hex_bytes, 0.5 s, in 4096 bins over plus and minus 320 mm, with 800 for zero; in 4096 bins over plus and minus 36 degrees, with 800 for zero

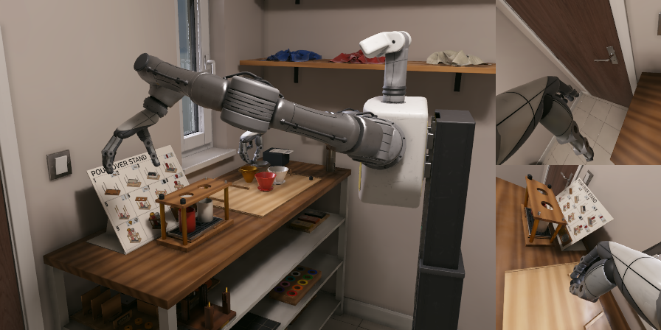R 9 511 1878, 0 100 0, -97 1 -23, 9, tips 16 36 134, 25 61 136, 7 62 135, -11 46 60. L -303 334 1194, 0 100 0, 90 0 43, 104, tips 9 10 133, 25 -112 135, 7 -113 135, -11 -113 131. Base. Camera 1564, 0 27 96, 100 1 0

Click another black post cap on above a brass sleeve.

979A6874D800800800FFF7FA7FF7FF8008008008008008008008008007FD7FC802800800800000800800800800800800800800800800800800800800800
